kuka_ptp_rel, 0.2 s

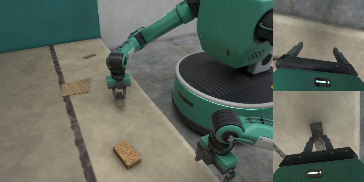R joints 50 29 -60 95 56 -99 -25, 581 -143 58, -1 0 -100, -98 20 1, 37. L joints 16 57 -19 114 61 -102 31, 473 409 93, 0 0 -100, 0 100 0, 110. Torso joints 13. Camera 859 676 696, -34 -75 -57, -91 41 0

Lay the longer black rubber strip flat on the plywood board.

R: PTP_REL {A1 0.56, A2 2.35, A3 1.69, A4 -3.75, A5 1.01, A6 1.62, A7 -3.22}
R: GRIP(26.4)
